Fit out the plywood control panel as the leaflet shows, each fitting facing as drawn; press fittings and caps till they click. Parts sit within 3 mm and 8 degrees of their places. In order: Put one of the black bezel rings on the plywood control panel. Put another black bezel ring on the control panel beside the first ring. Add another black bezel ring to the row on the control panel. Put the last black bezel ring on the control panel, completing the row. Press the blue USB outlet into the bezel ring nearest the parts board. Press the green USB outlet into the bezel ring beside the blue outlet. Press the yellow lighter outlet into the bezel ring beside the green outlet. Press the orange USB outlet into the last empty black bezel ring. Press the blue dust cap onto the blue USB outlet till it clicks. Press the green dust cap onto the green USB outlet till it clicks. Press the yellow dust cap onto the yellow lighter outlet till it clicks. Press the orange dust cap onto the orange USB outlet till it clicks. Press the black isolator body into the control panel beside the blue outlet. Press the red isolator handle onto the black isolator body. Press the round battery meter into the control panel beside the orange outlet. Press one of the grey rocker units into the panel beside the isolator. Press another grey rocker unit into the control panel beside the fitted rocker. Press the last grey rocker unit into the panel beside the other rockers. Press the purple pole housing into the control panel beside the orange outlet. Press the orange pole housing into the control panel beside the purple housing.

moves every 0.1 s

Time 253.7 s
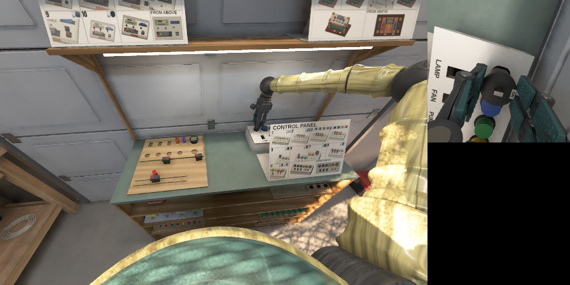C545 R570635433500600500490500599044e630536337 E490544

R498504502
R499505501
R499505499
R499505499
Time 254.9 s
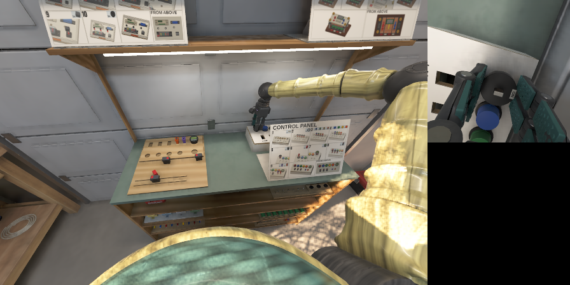C545 R570642434500600500490500599044e628539339 E490544

R500505499
R500505499e502506501
R500505499
R499505500
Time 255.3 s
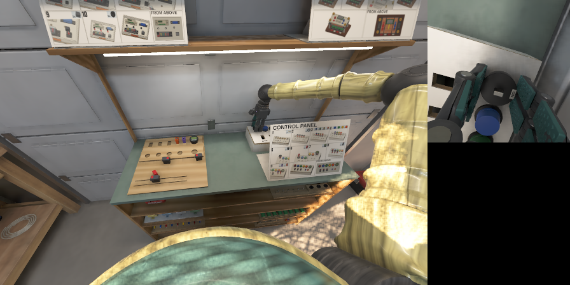C545 R570645433500600500490500599044e629540340 E490544

R499505500
R499505500
R499505500
R500505499
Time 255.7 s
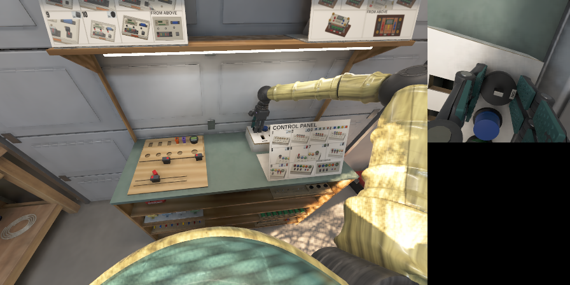C545 R570646434500600500490500599044e628541341 E490544

R500507499
R500510499
R500512500
R500514500
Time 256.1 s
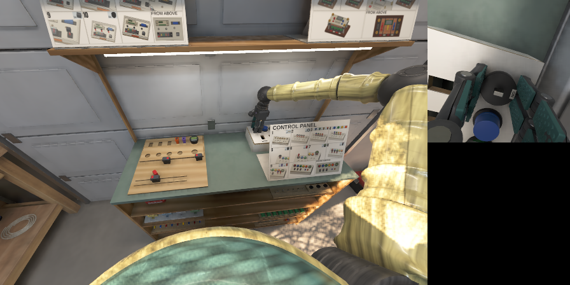C544 R570647434500600500490500599044e628541341 E490544

R500516500
R500501501
hold
R500501500
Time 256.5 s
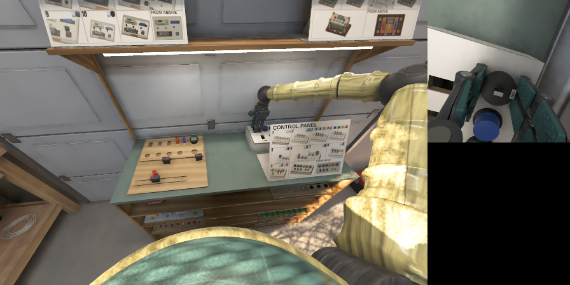C545 R570647434500600499490501599044e628540340 E490544

hold
hold
hold
R500501499500499500514
hold
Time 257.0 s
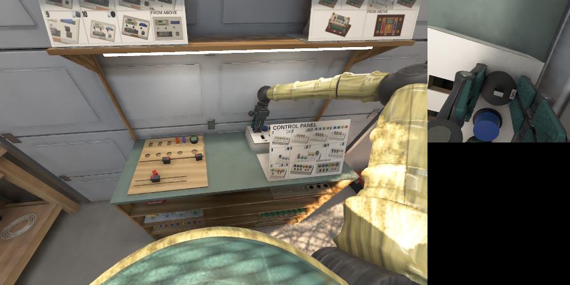C545 R570647434500600499490501599049e628541341 E490544

hold
hold
hold
R499495499
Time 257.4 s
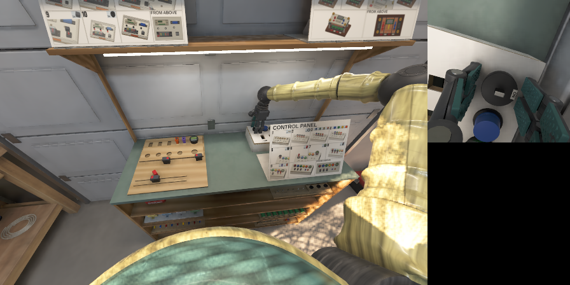C545 R570647434500600499489501599058e628541341 E490544

R499488499
R494483497501501500500
R486480493501502500500
R473484487500505500500e495490500
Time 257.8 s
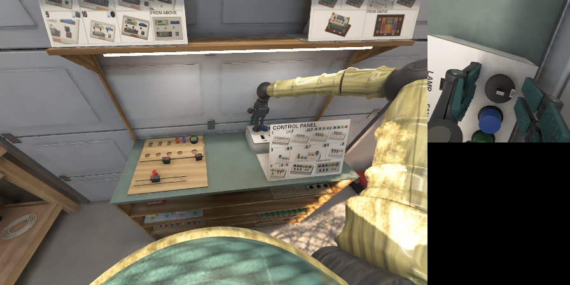C545 R566640432500600501491499600058e628537339 E490544

R461489482499507500500e489489504
R453496477499508500500e484488507
R450499476500508500476e480487509
R450500476500509500500e478488510
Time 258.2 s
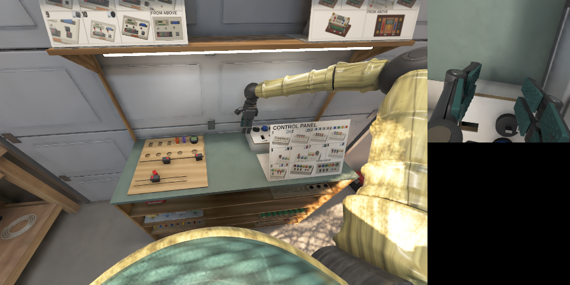C545 R546638422500600500504500600054e622532342 E490544

R451501476500509500500e476489511
R451503476499509500500e475490511
R451504477499508501500e472490512
R450504477500508501500e470490512
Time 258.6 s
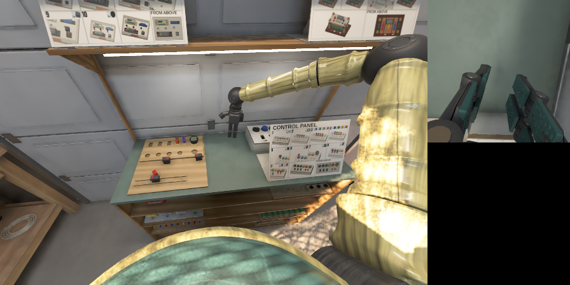C545 R524640413500600500517500599034e610527347 E490544

R451503476500509500500e468490512
R451504476500509500500e466491512
R451504476500508501500e465492511
R452505477499508501500e463493511
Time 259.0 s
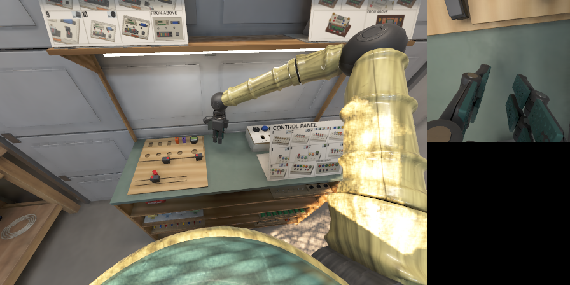C545 R503641403500600500530500596034e595522352 E490544

R451504477499509500500e461492510
R451504476500509500500e459493509
R451504476500508500500e459494508
R451504476500508501500e458495507
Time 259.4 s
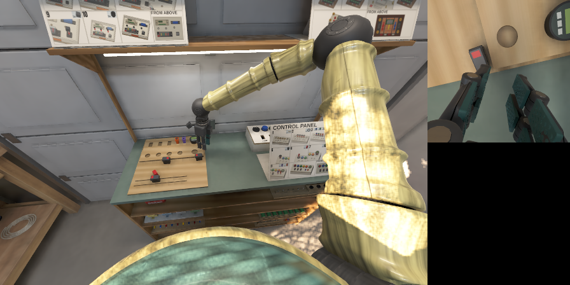C545 R482643393501600500542500591034e577519356 E490544

R452505477500509501500e456494505
R451505477500509500500e455498505
R451504476500509500500
R452505476500508500500
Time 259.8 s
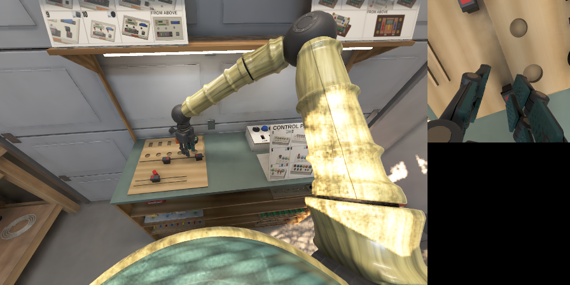C545 R461646383501600500554499584034e557517358 E490544

R452505477500508501500e454499500
R451505476500509501500e455502499
R452505476500509500500e454503497
R452506477500508500500
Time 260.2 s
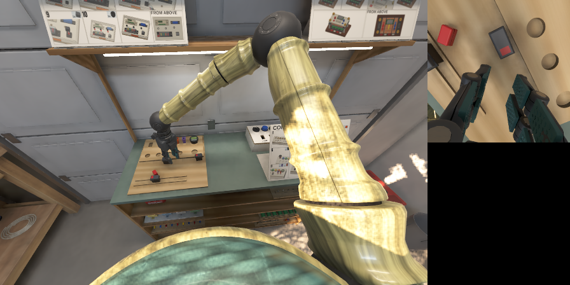C545 R440648373501600500564499577034e536517357 E490544

R451507477500508501500
R454510478500508501500e455507494
R458513479500508500500e459511495
R469515485500507500500e468512496
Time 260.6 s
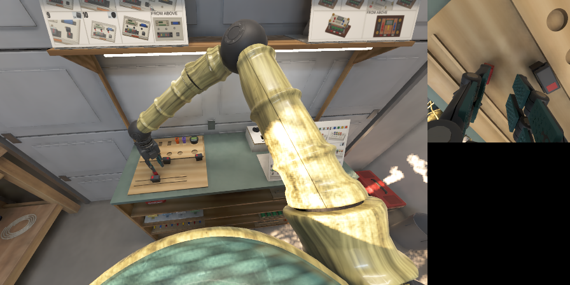C545 R420653364501600500573499568034e516521355 E490544

R482515491500504501500e479509497
R493509496500502501500
R499503499
hold
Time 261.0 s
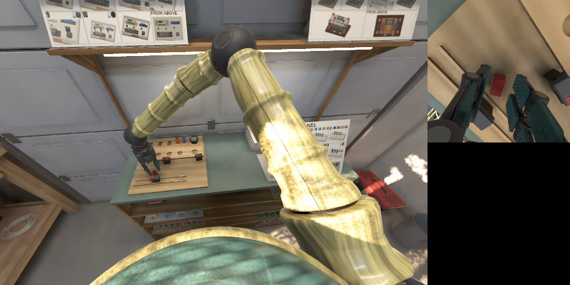C545 R417656363501600500575499566034e510523354 E490544

hold
R500500500
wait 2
R501500500
hold
R500500500
hold
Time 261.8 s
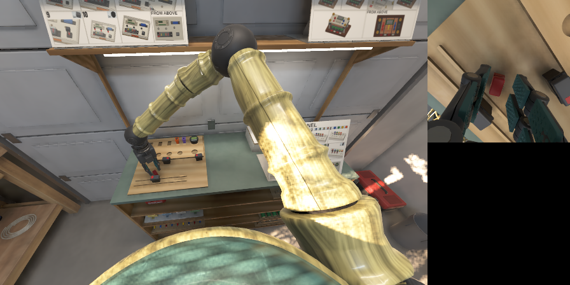C545 R417656363500600500575500566034e510523354 E490544

hold
R499507500
R498514500
R499514500
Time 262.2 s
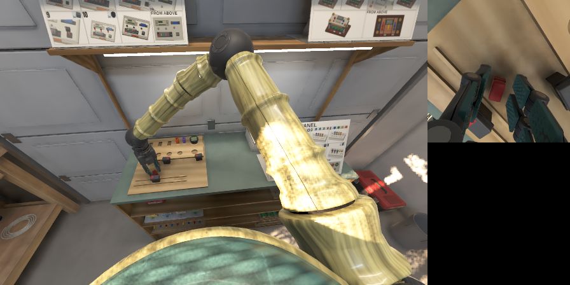C545 R417660363500600500575500566034e509525354 E490544

R500509500
R500504500
hold
hold
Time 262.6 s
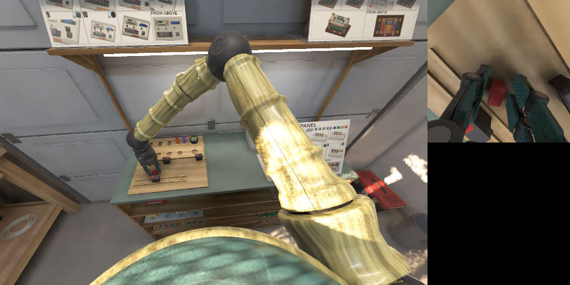C545 R417662363500600500575500566034e508526355 E490544

R500500500500500500474
hold
hold
hold
R500499499
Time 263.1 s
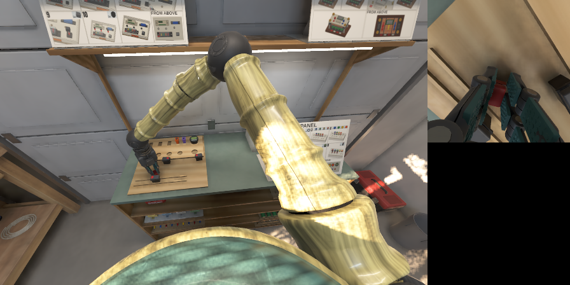C545 R417662363500600500575500566017e508526355 E490544

R500495499
R501490500e507497501
R506485503e513493501
R514482507500501500500
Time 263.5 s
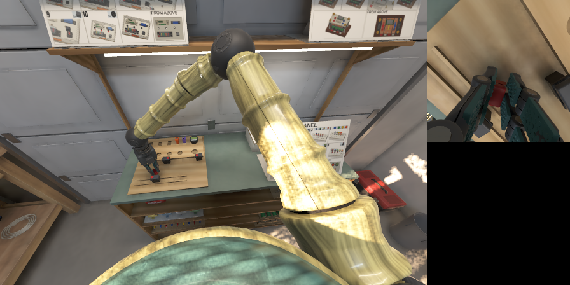C545 R418659363500600500575500566017e511524355 E490544

R527480513500503500500
R538481518499505500500e538484504
R544483522499506500500e544486505
R547487524500506500500e544488503
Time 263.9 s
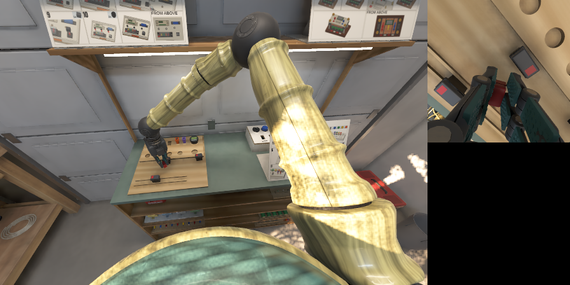C545 R431651369500600500578500562017e526517356 E490544

R548488524500506500500e543488501
R548488523500505499500e543490500
R548489523500505499500e542491499
R548491523500506499500e541494499
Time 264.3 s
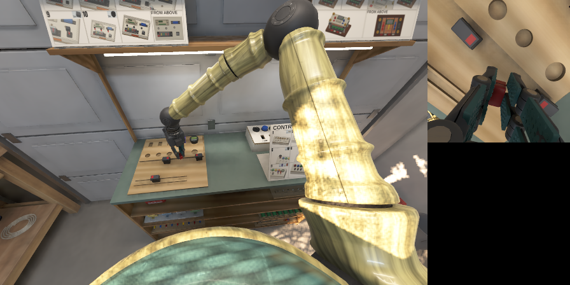C545 R454645381500600500584500555017e545512355 E490544

R548492524500506499500e541494498
R548493524500506500500e540496496
R548492524500506500500e540496495
R548492523500506499500e540498494
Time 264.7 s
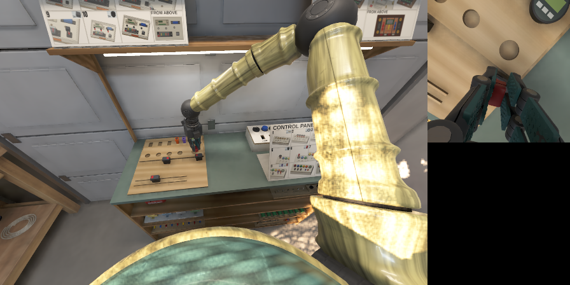C545 R475642391499600500588501547017e563511354 E490544

R548493524500506499500e538499494
R548494524500506499500e538500493
R548494524500505500500e536501492
R549495523500505500500e535502491
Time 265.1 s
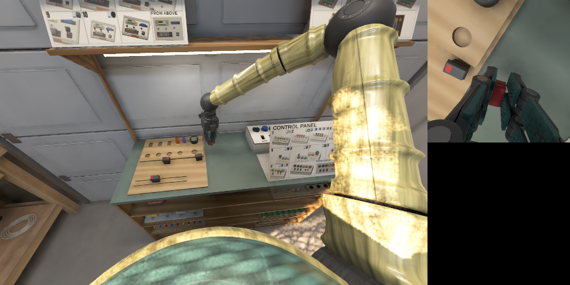C545 R496639401499600500592501539017e580511351 E490544

R549495524500506499500e534503491
R548494524500506499500e533504492
R548495524500506499500e531505491
R549496524501506499500e530505491
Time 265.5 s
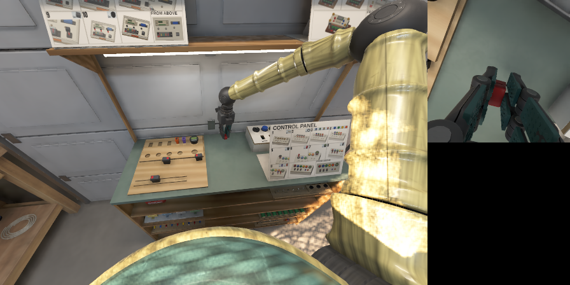C545 R518637411500600499595500531017e595513347 E490544

R548496524501506500500e528506491
R548496524500506500500e526506491
R548497524500506499500e524509492
R548498524500505499500e523509493
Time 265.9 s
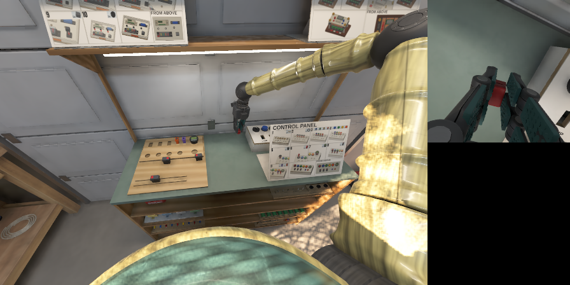C545 R539635421500600500598500522017e607516343 E490544

R549499524500505499500e522510493
R548499524501506500500e519510494
R546501522501506500500e517510495
R542502520500505499500e514510497
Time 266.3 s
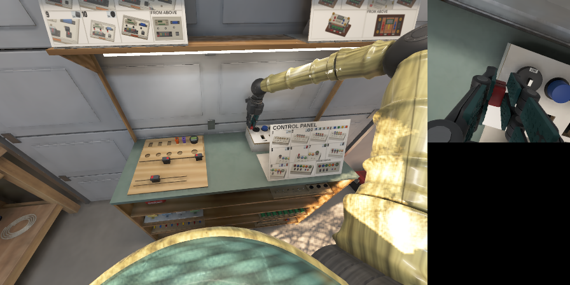C545 R560636431499600500599501514017e616521340 E490544

R530504515500503499500e508510500
R518505510501502499500
R508503504
hold
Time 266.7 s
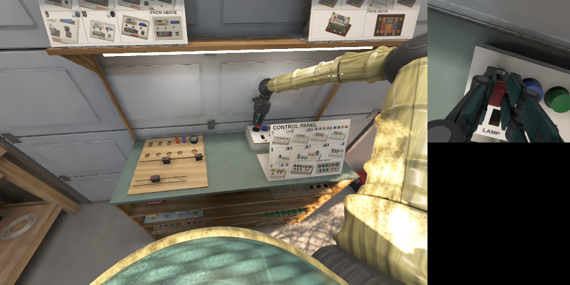C545 R570637435500600500599500510017e618524340 E490544

R499499499500500500500
hold
hold
R499502501
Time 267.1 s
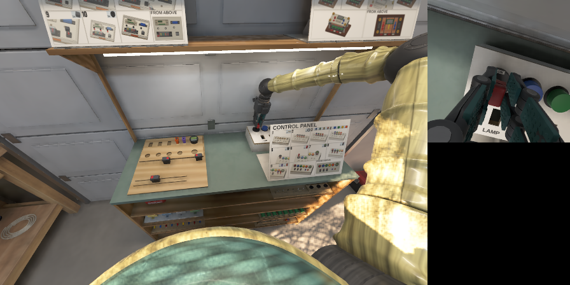C545 R570637435500600500599500510017e618524340 E490544

R498503501
R498504501
R499505500
R500505500
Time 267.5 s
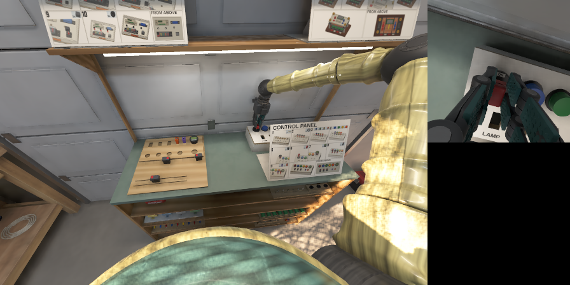C545 R570639436500600500599500510017e618525341 E490544

R499505500
R499505500
R500505499
R500505499
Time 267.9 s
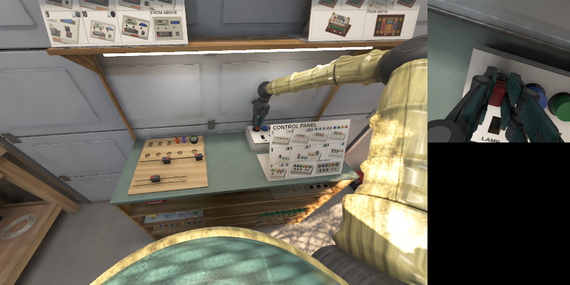C545 R570641436500600500599500510017e617526342 E490544

R500506499
R499508499
R500511499
R500513499
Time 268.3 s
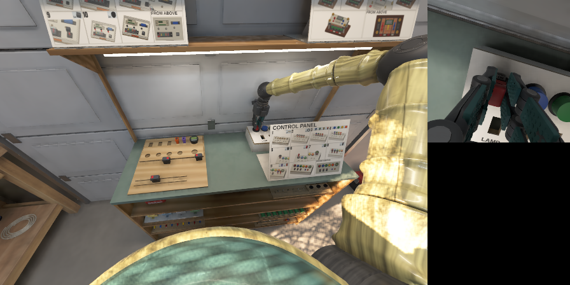C544 R570642437500600500599500511017e617526343 E490544

R500501501
R500501500
hold
hold
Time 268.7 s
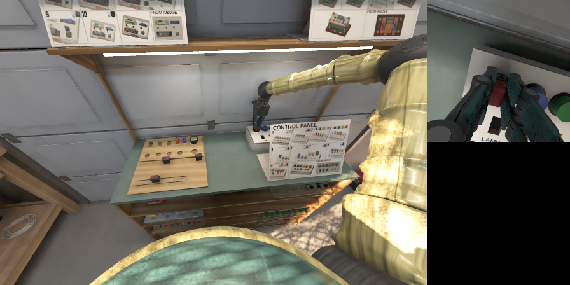C545 R570642436500600500599500510017e617526342 E490544

hold
hold
R500500500
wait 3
R500500500500500500513
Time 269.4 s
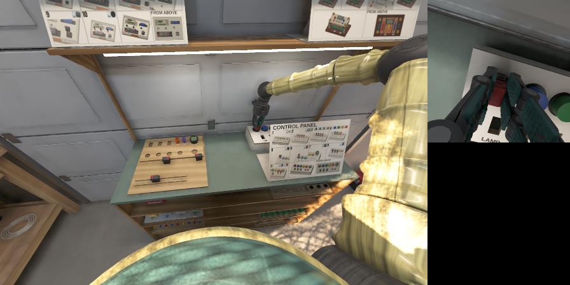C545 R570642436500600500599500510017e617526342 E490544

hold
hold
hold
hold
